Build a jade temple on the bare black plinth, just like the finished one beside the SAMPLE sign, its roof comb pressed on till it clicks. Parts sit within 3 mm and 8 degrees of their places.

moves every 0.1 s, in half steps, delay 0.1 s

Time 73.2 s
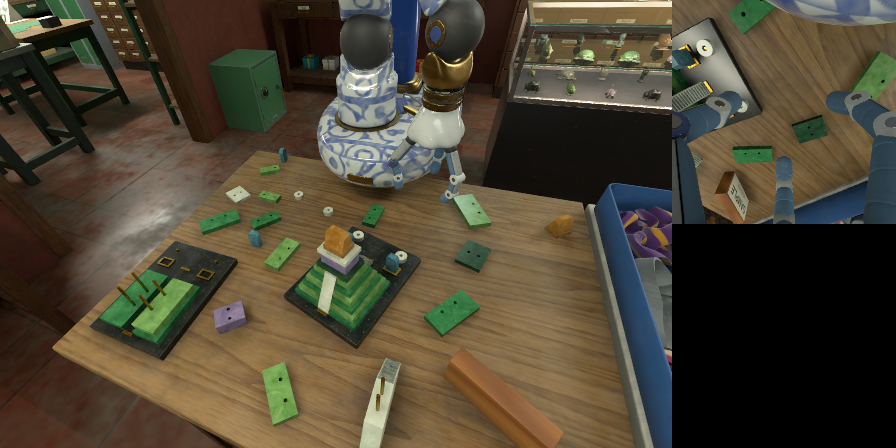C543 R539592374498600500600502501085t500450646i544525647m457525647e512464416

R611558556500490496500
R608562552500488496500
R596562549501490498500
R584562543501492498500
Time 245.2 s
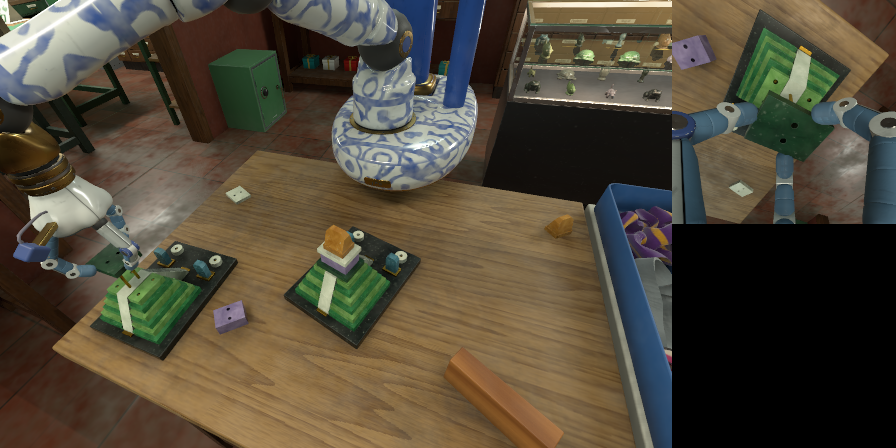C543 R405589332499600499407499537054t500466641i530518640m470518640e469508381

R500500500501500503500
hold
R500504500501498503500
R500508500
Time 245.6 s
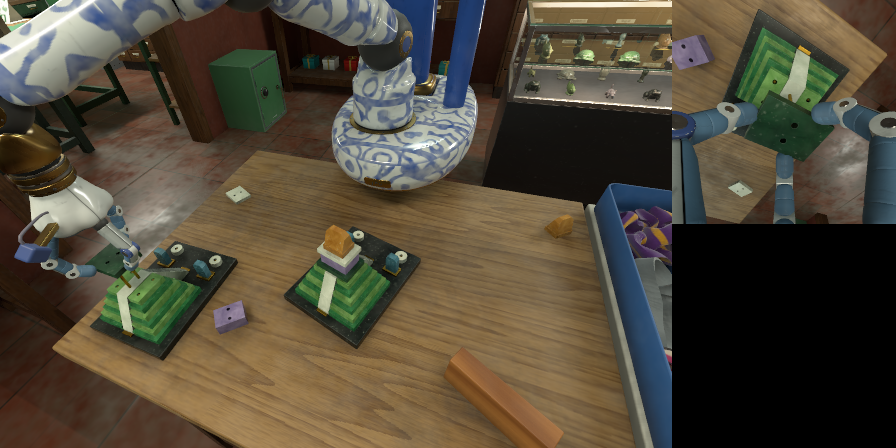C543 R405589332498600500407498537054t500466641i530518640m470518640e469508380

R500510500t500506498m515496495
R502510501
R502510501
R500510500
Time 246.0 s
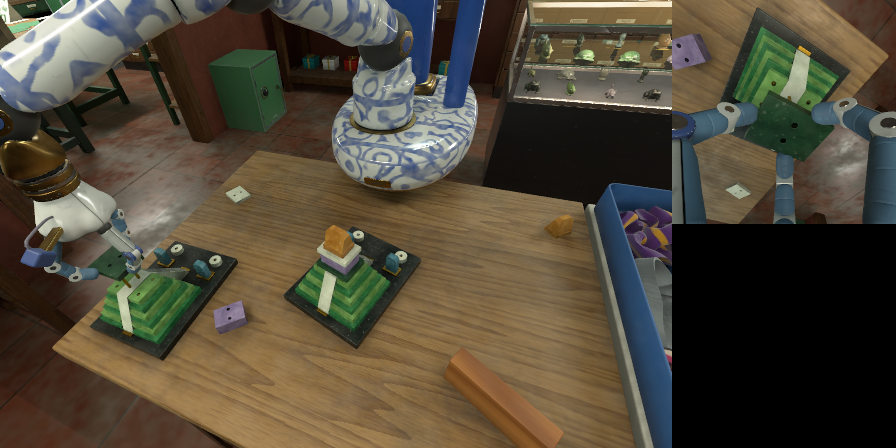C543 R405591332497600500407497536054t500466641i530518640m470519640e469508380

R500510500
R500510500i485495494
R501510498
R500510500
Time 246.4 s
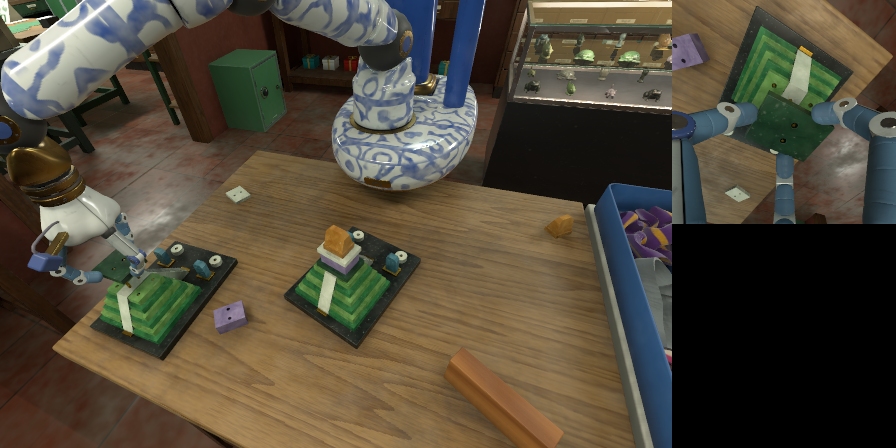C543 R405594332497600500407497536054t500466641i530518640m470519640e469509380

R500510500
R500510500t500505498m516496495
R500510500
R500510500
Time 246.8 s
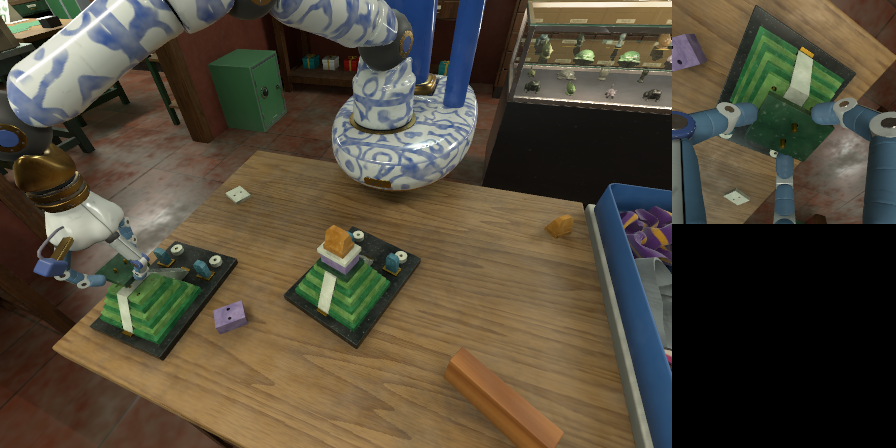C543 R405596332497600500407497536054t500466641i530518640m469519640e469510379

R500510500
R500510500
R500510500i484495495
R500510500
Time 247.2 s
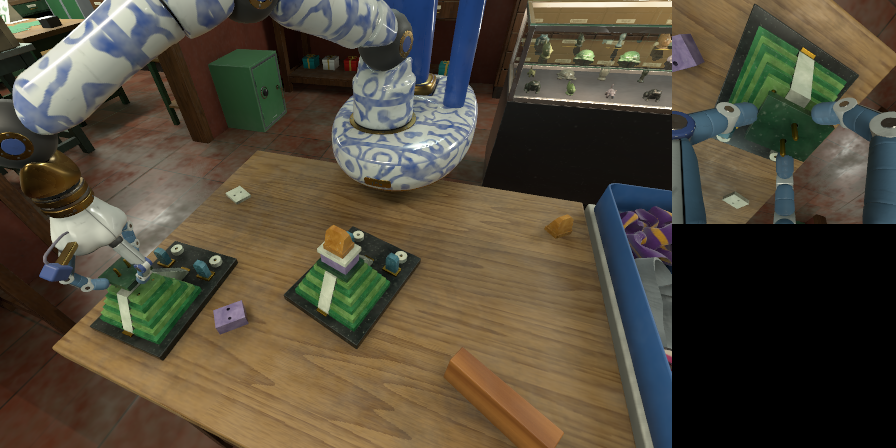C543 R405598332497600500407497536054t500466640i530518640m470519640e468511379

R500510500
R500510500
R500510500
R500510500
